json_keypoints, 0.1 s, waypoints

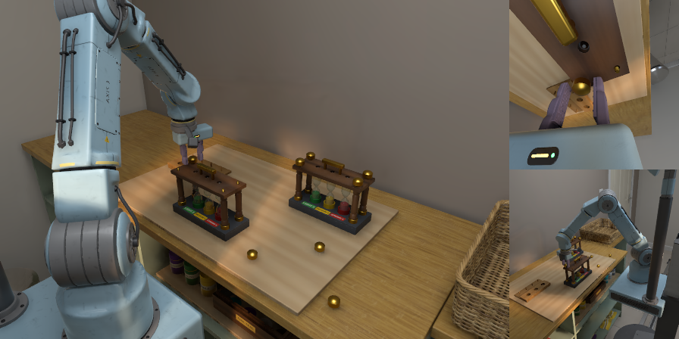R 457 251 166, -1 0 -100, -97 23 1, 36. Base. Camera -135 -514 614, 67 59 -45, 65 -76 -1
{"arm": {"points": [457.7, 251.1, 286.3, 484.0, 244.8, 166.1, 429.6, 257.9, 166.5]}, "base": [0.0, 0.0, 0.000]}

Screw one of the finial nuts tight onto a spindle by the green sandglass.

{"arm": {"points": [463.1, 240.4, 286.5, 485.4, 254.6, 166.2, 437.4, 225.9, 166.9]}}
